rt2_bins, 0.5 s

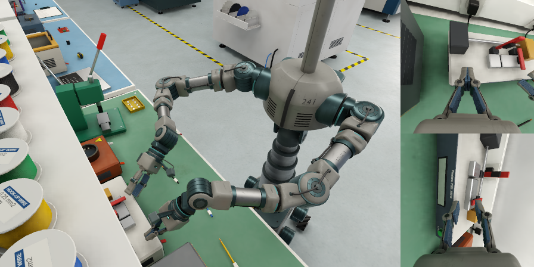R 655 -285 116, 85 4 -53, 53 1 85, 34. L 728 -121 118, 55 -42 -72, -37 -90 25, 0. Base. Camera 937 240 871, -58 -47 -67, -63 78 0

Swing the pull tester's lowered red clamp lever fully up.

0 129 128 127 127 128 128 165 129 126 126 129 128 128 254 128 128 128
